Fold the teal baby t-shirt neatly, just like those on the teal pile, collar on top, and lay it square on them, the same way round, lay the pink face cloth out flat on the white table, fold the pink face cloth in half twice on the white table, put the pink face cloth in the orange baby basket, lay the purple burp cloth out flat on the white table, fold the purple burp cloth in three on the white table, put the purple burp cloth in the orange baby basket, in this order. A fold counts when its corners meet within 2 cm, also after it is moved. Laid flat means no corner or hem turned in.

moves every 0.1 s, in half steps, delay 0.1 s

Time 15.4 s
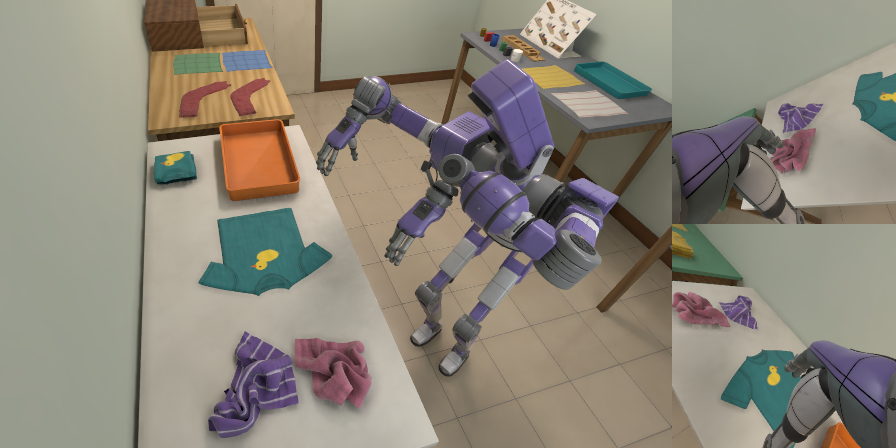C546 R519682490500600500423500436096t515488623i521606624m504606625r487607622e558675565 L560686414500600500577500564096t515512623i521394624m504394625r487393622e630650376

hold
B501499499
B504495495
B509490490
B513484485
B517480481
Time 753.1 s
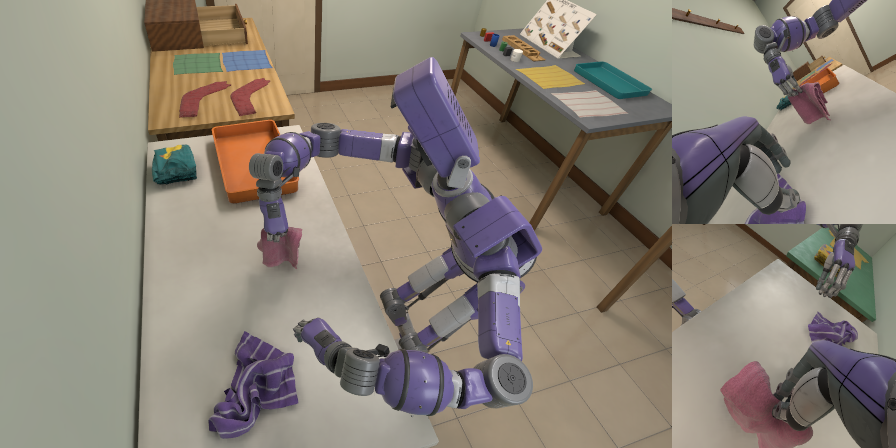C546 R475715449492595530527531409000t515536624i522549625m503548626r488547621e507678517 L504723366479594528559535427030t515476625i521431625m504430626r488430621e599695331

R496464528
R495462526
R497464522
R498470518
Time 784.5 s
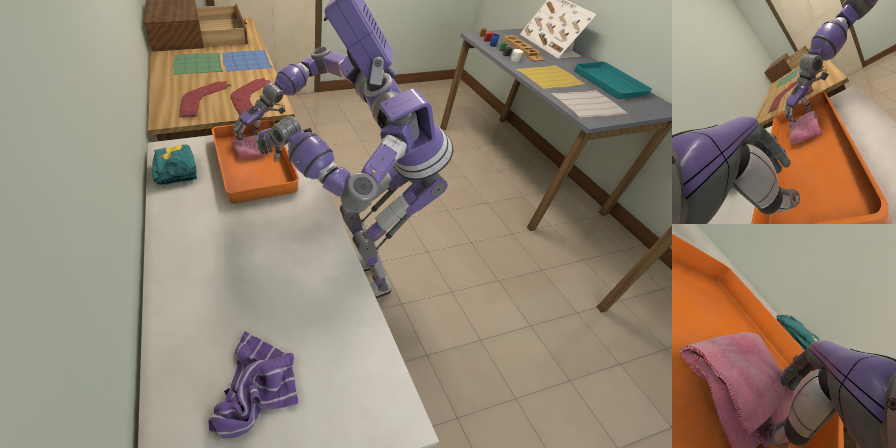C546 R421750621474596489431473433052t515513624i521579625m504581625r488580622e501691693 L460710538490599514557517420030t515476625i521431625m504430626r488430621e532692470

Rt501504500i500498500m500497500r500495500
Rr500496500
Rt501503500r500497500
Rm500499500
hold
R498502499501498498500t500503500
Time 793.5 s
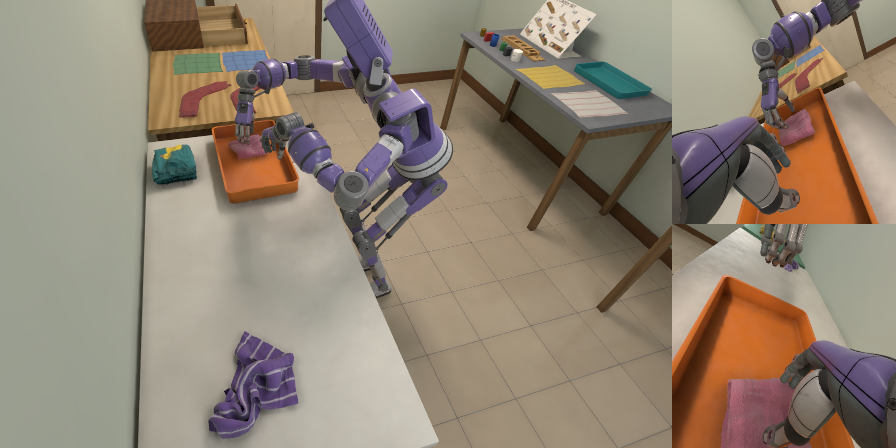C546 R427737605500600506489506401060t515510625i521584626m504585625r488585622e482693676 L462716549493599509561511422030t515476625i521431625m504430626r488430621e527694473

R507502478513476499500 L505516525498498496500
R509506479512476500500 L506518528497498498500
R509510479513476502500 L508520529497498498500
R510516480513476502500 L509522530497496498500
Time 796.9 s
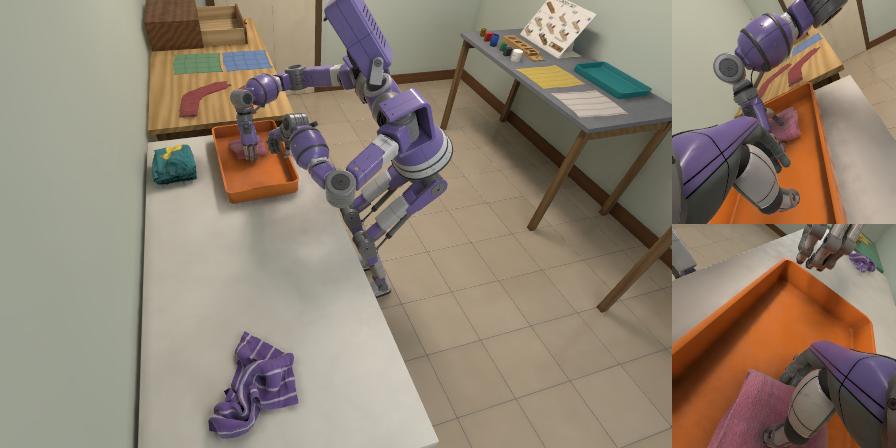C546 R430751599492596526527527408060t515510625i521584626m504585625r488585622e474697661 L466726563496600504565505424030t515476625i521431625m504430626r488430621e520699481

hold
Ri500500499
R499506502
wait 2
R501504503501500498500t500502500i500496501m500497500r500497500
Rt500504500i500494501m500495500r500495500
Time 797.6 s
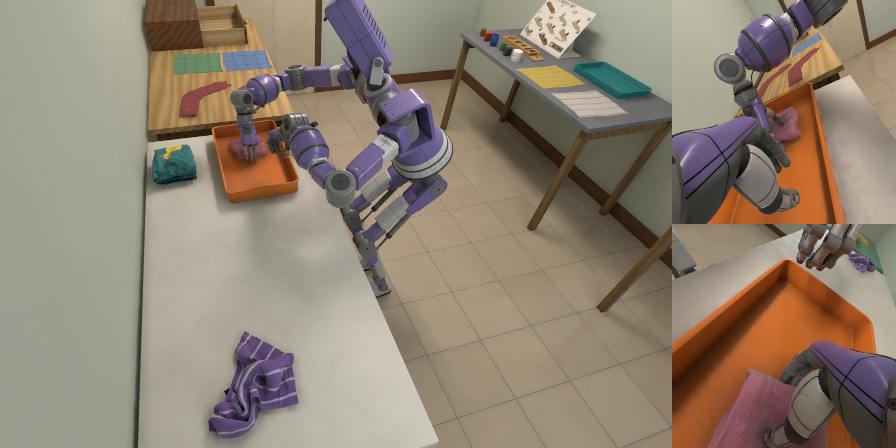C546 R430751599492596526527527408060t515510625i521584625m504585625r488585622e474698661 L466726563496600504565505424030t515476625i521431625m504430626r488430621e520699481

Rr500495500
Rt500504500m500495500r500495500
Rt500504500i500495500m500495500r500495500
Rt500504500i500495500m500495500r500495500
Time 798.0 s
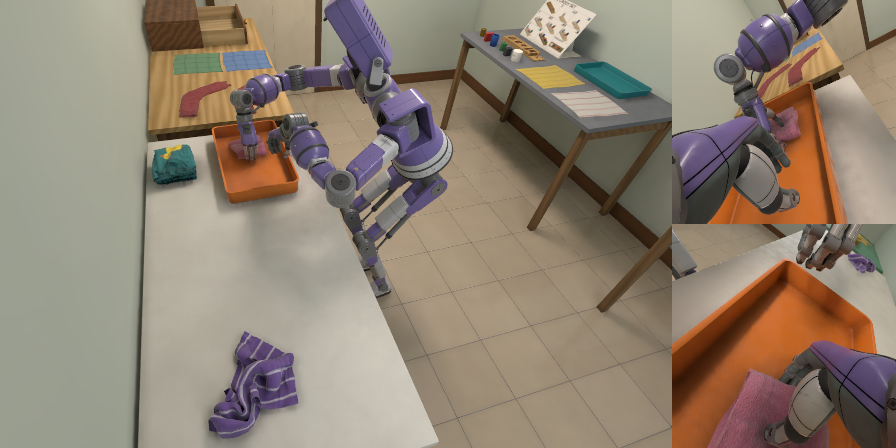C546 R430751599493596526527527408052t515513625i521580626m504579625r488579622e474698661 L466726563496600504565505424030t515476625i521431625m504430626r488430621e520699481

Rt500504500i500495500m500495500r500495500
Rt500504500i500494500m500495500r500495500
R500502500t500505500i500494500m500495500r500495500
R500502500t500505500i500494500m500495500r500495500
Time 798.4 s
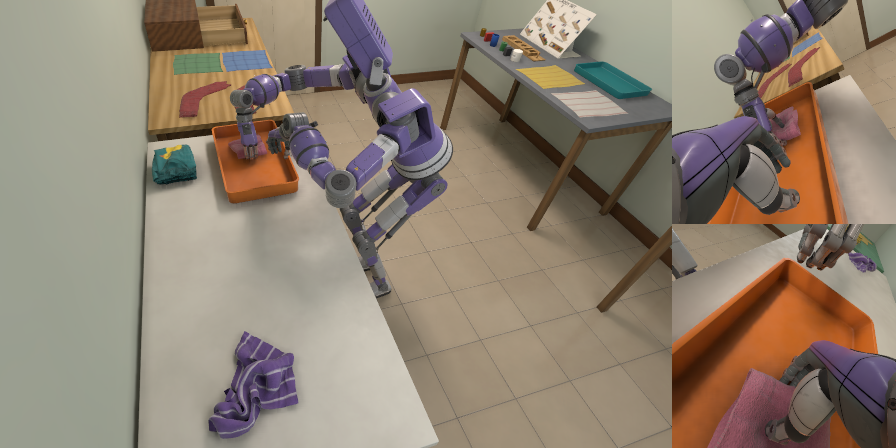C546 R430751599493596526527527408042t515516625i521575626m504573625r488573622e474698661 L466726563496600504565505424030t515476625i521431625m504430626r488430621e520699481

R500504500t500506500i500494500m500495500r500495500
Rt500506500i500494500m500495500r500495500
Rt500506500i500494500m500495500r500495500
Rt500507499i500493499m500495500r500495500
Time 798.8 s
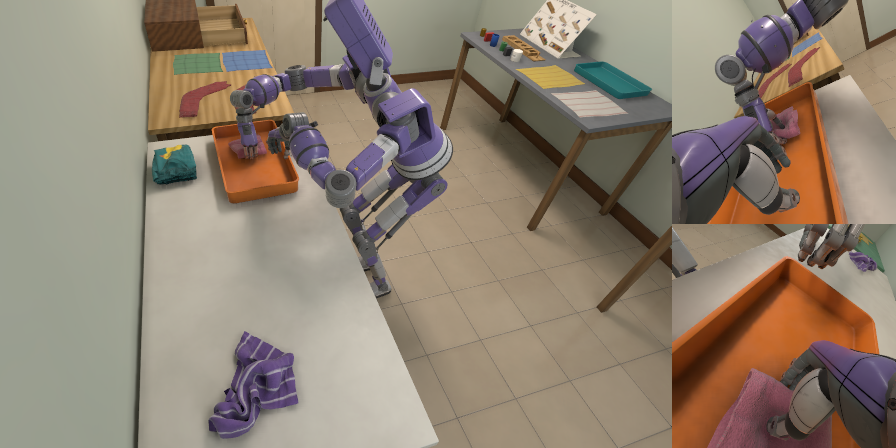C546 R430752599493596527527527408031t515521625i521567626m504567625r488567622e474698661 L466726563496600504565505424030t515476625i521431625m504430626r488430621e520699481

R500502500t500508499i500493499m500495500r500495500
R500504500t500508499i500494500m500495500r500495500
Ri500495500m500495500r500495500
Rt500502500i500495500m500494500r500495500
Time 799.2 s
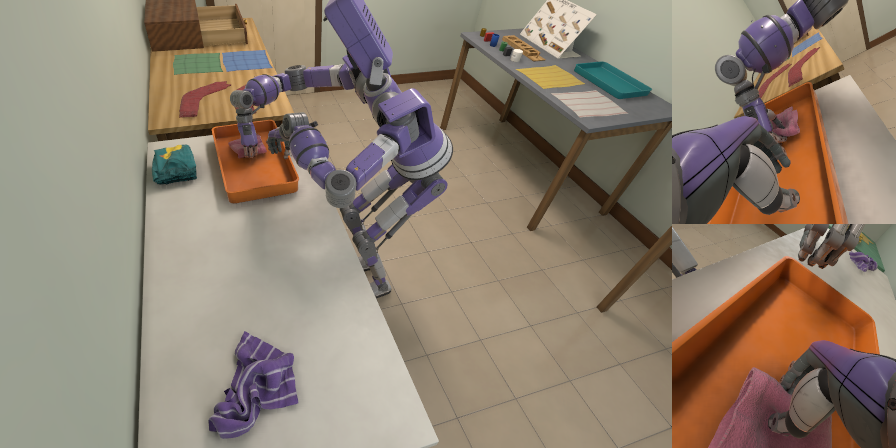C546 R430752599493596527527528408021t515524625i521560625m504561626r488561622e474698661 L466726563496600504565505424030t515476625i521431625m504430626r488430621e520699481

Ri500493499m500494499r500494500
Rm500494499r500494500
R499504502i500494499m500494499r500494500
Ri500495500m500494500r500494499
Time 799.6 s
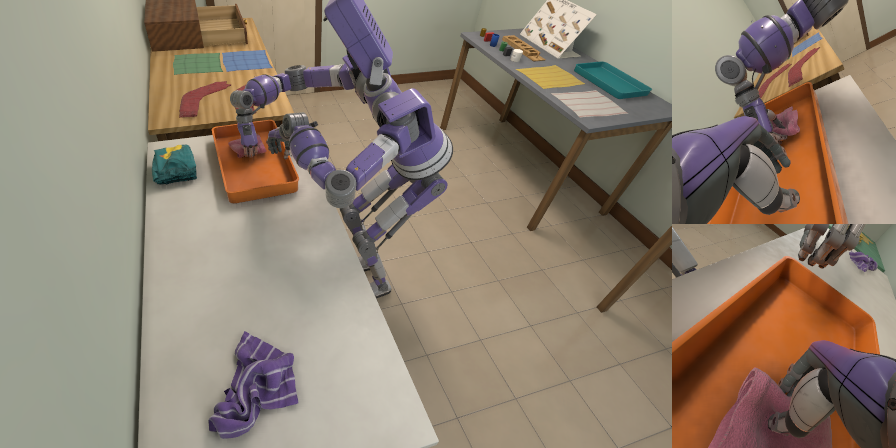C546 R430752599493596527527528408017t515523625i521555626m504556626r487555622e474698661 L466726563496600504565505424030t515476625i521431625m504430626r488430621e520699481

Ri500495499m500494499r500494499
Ri499494498m500493499
Rt501514498i499494498m500496498
Rt502527493i498489496m501494497
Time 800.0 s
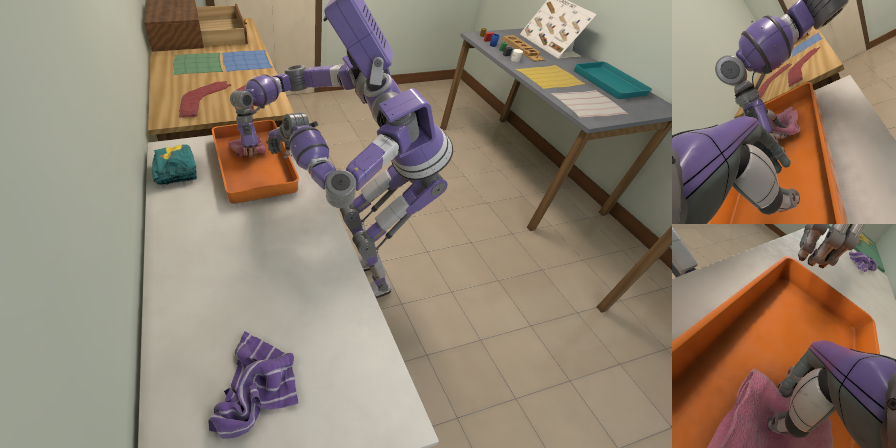C546 R430752599493596526527527408014t515522625i522551625m504552626r487549622e474698660 L466726563496600504565505424030t515476625i521431625m504430626r488430621e520699481

Rt504539486i498482492m501491494
Rt504541483i498479490m501489494
Rm501489494
Ri498479490 L500500500
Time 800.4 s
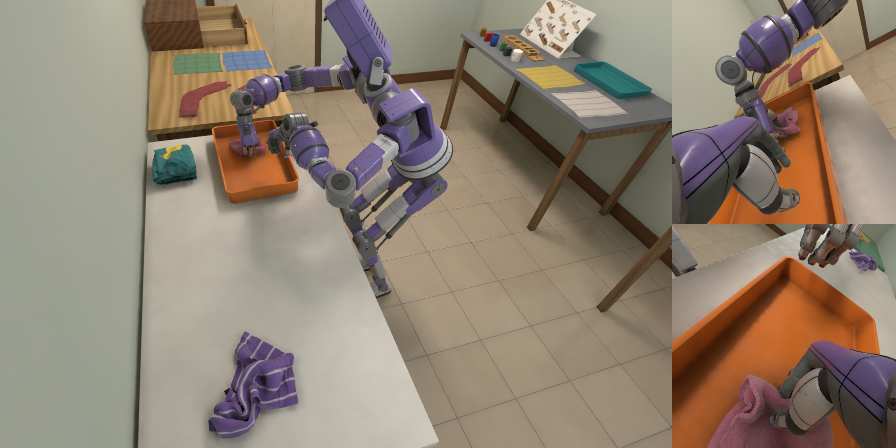C546 R430752599493596527527528408007t515528625i521549625m504550625r487548622e474698661 L466726563496600504565505424030t515476625i521431625m504430626r488430621e520699481

Rt504539483i498479489m501488494
hold
hold
hold
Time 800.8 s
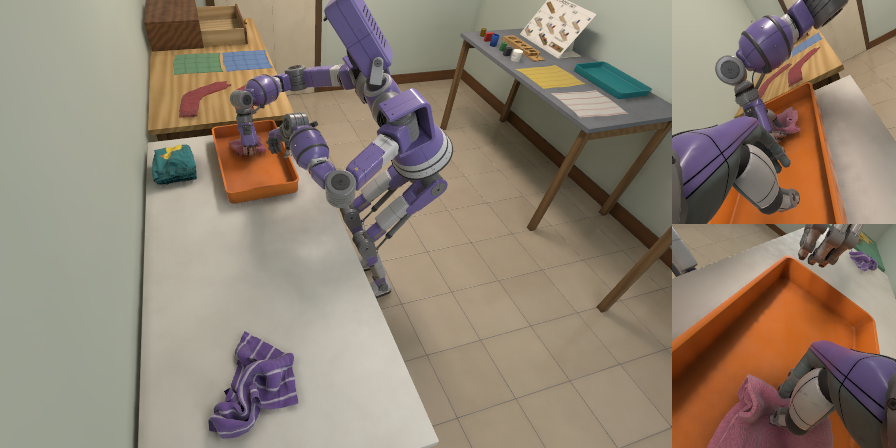C546 R430752599493596527527528408006t515528625i521549625m505549626r487548622e474698661 L466726563496600504565505424030t515476625i521431625m504430626r488430621e520699481

hold
R500494500
R500486500
R499480502t504539484
R499474502499498502500i497478489
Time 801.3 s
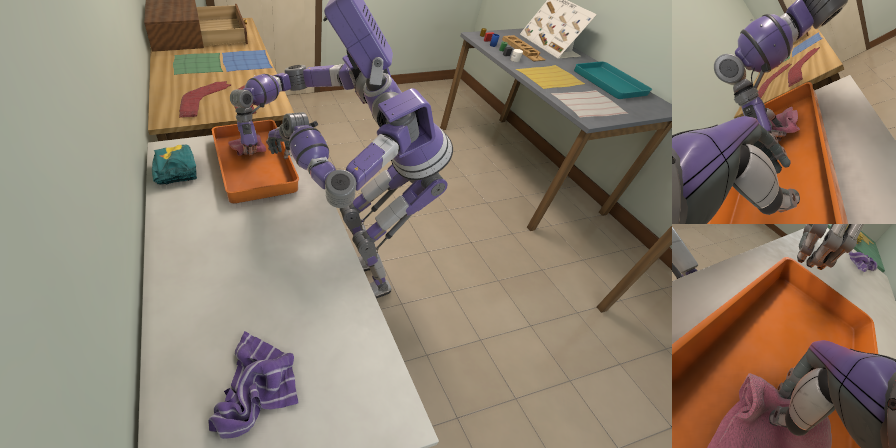C546 R430751599493596527527528408006t515529625i521549625m504549626r487548622e474698661 L466726563496600504565505424030t515476625i521431625m504430626r488430621e520699481

R498470506m501488494
R497466508
R498466511t504539483m502487494
R497466512t504540483
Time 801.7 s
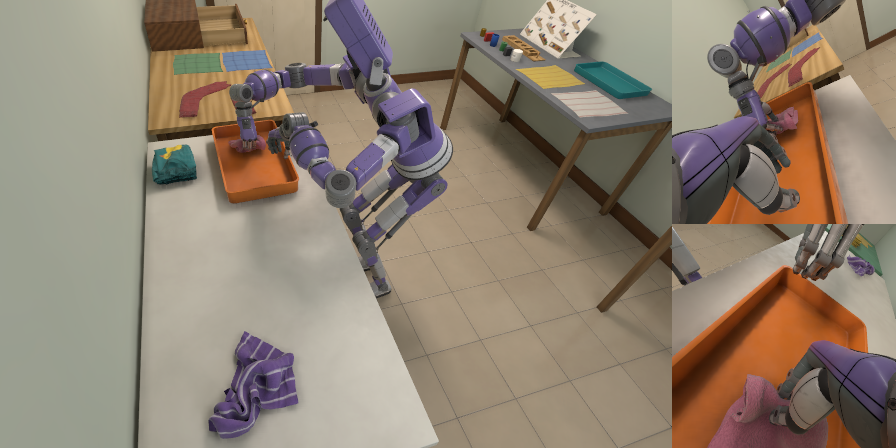C546 R430745600492596526528527408005t515529625i522549625m502549626r487548622e474695662 L466726563496600504565505424030t515476625i521431625m504430626r488430621e520699481

R495466516
R494468517
R494470520503500499500
R494468520
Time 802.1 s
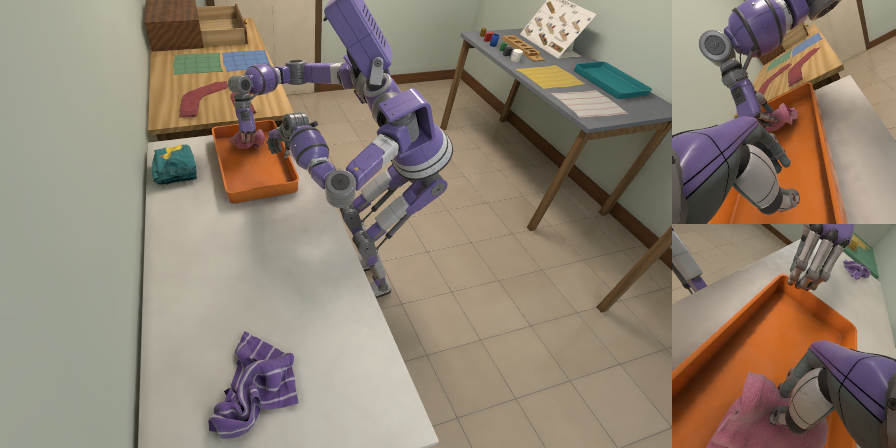C546 R429738603492596526528527408005t515529625i522549625m502548626r487548622e474693663 L466726563496600504565505424030t515476625i521431625m504430626r488430621e520699481

R494468520
R494468520502502501500
R494470520
R493470522502500501500
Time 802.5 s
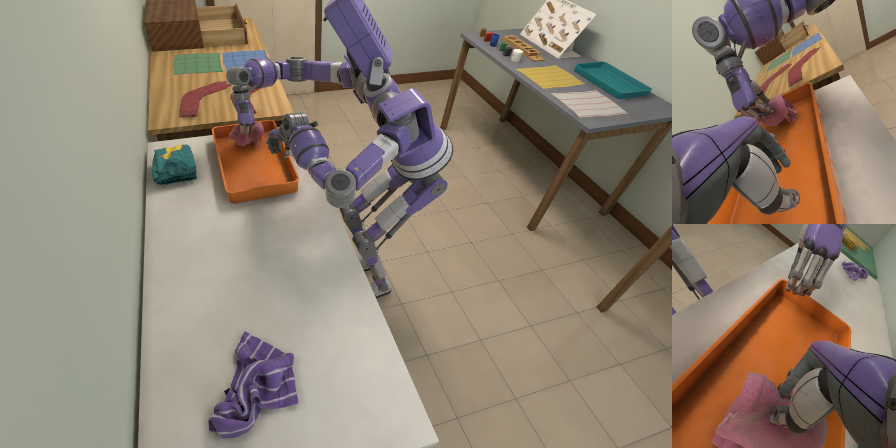C546 R428731608492596527528528408005t515529625i522549625m502548626r487548622e474690665 L466726563496600504565505424030t515476625i521431625m504430626r488430621e520699481

R494470520
R492468519
R494470520503500499500
R494470520
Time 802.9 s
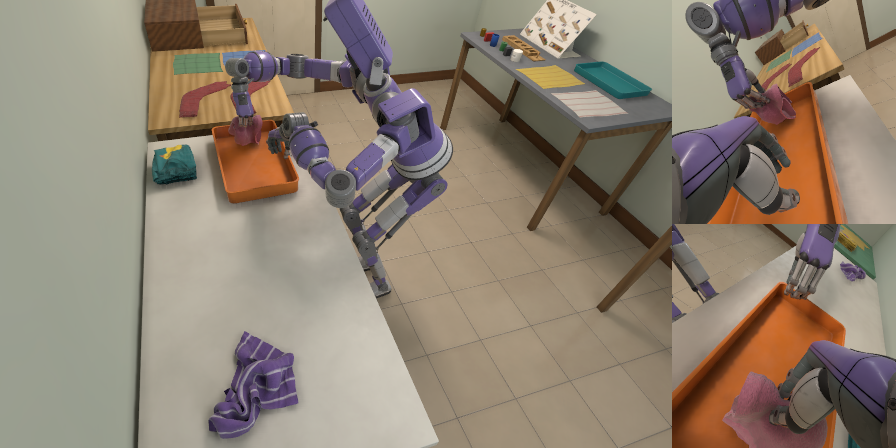C546 R426725612491596528527529408005t515529625i522549625m502548626r487548622e474687666 L466726563496600504565505424030t515476625i521431625m504430626r488430621e520699481

R495468518e499478504
R495468516
R495466516
R496468514
